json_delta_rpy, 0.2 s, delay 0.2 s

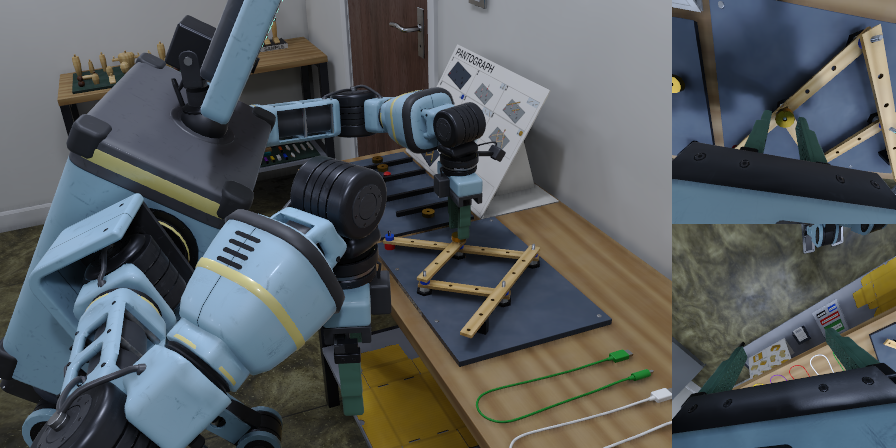R 349 -384 231, 0 -1 -100, 0 100 -1, 110. L 539 201 69, 0 0 -100, 25 -97 1, 35. Base. Camera 386 -995 744, -6 88 -48, 100 3 -8

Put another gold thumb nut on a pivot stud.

{"left": {"position": {"x": -2.8, "y": 12.7, "z": 4.1}, "rotation": {"roll": 0.1, "pitch": 0.2, "yaw": 7.6}}}
